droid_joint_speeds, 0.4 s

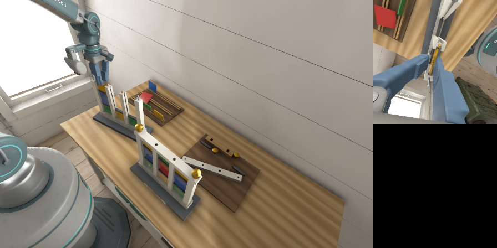R joints -19 17 112 0 53 -78, 472 155 992, -3 -1 -100, -99 -13 3, 14. Torso joints 144. Base. Camera 91 -517 1500, 60 32 -73, 56 -82 11

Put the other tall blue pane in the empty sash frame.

[0.11, 0.27, -0.50, -0.01, 0.19, 0.04, 0.78, 0.000, 0.000, 0.000, 0.000]
